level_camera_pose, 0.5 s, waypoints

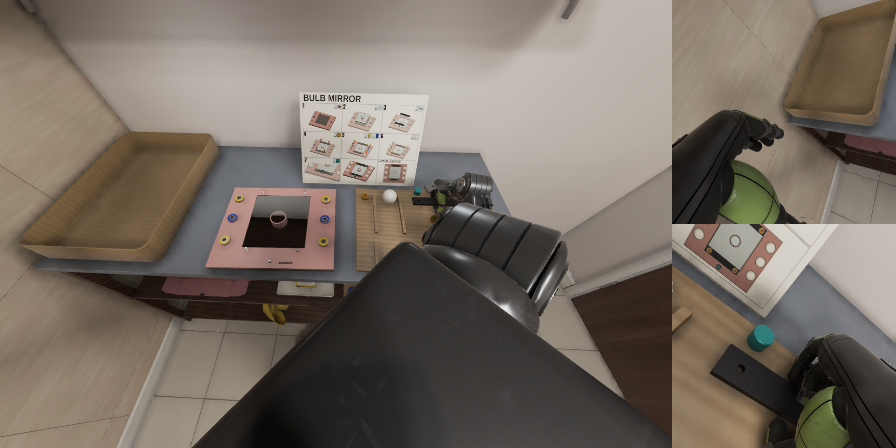R 348 615 518, 0 100 1, 5 -1 100, 24, tips 17 20 106, 17 74 107, 6 43 74, -10 40 66, -21 39 59. L -488 168 41, 0 100 0, 70 0 -72, 96, tips 15 12 123, 21 -106 124, 4 -106 125, -13 -107 122, -28 -104 102. Base. Head -44 55. Camera 619, 0 82 57, 100 0 0
R587654380500600501505499600024t500500500i500500500m500500500r500500500l500500500 L378542260500600500570500428096t500500500i500500500m500500500r500500500l500500500 B500500500 E500500

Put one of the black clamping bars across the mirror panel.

R587654380499600501505499600016t500507499i501493499m500500497r500500497l501500497 L378542260500600500569500428096 B500501500 E501500
